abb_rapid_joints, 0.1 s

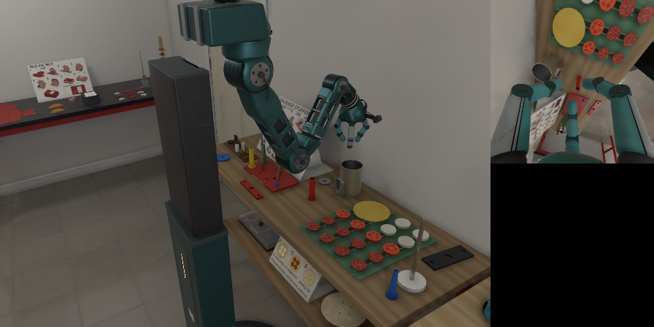R joints -5 21 126 -6 -102 -163, 501 45 319, 12 13 -98, -97 22 -8, 38, tips 0 -27 152, 24 14 153, -23 14 152. Torso joints 812. Base. Camera -398 -912 906, 39 79 -46, 88 -47 -5
MoveAbsJ [-5.2,20.8,126.2,-6.1,-101.6,-162.8], vmax, fine, tool0;
g_MoveTo 37.9;
Set_thumb [0.0,-27.1,152.1];
Set_index [23.8,13.7,152.6];
Set_middle [-23.5,13.6,152.5];
Set_torso [811.7];
Set_base [0.0,0.0,0.0];

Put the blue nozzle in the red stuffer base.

MoveAbsJ [0.7,16.1,128.9,-5.4,-99.6,-163.1], vmax, fine, tool0;
g_MoveTo 38.2;
Set_thumb [0.0,-27.2,152.1];
Set_index [24.2,13.2,152.5];
Set_middle [-23.2,13.5,152.4];
